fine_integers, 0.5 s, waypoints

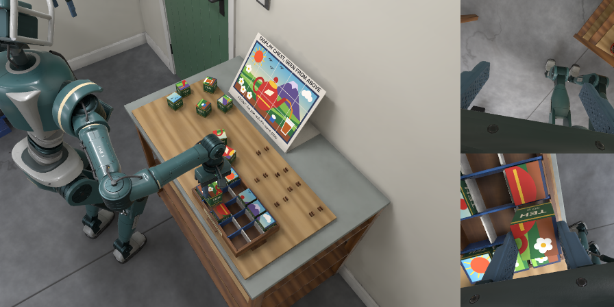R 156 -630 926, -15 -6 -99, -93 35 12, 47. L 414 358 1104, 0 0 -100, 0 -100 0, 110. Base. Camera -322 -1051 2011, 48 35 -81, 59 -81 0
15578,-62992,92575,17020,-24519,-487,4686,41366,35802,110425,31415,8,3,11000,0,0,0

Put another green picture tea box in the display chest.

15902,-62757,90575,17029,-24522,-460,4287,41359,35813,110419,31411,13,2,11000,-2,-18,0
